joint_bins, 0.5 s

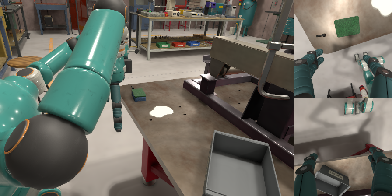R joints 162 77 -75 103 129 -115 -20, 424 -191 994, 0 0 -100, 0 100 0, 126, tips 0 -75 146, 12 74 147, -12 74 147. L joints 134 88 -66 90 -74 110 -68, 543 340 893, 3 -4 -100, -25 -97 3, 100, tips 0 60 146, 12 -57 147, -12 -57 147. Torso joints 206. Camera 371 -652 1268, 26 85 -46, 96 -27 5

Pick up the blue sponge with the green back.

128 128 128 128 128 128 128 255 128 128 128 128 128 128 128 128 128 115 126 135 117 130 116 54 169 128 125 128 128 128 128 128 128 128 128
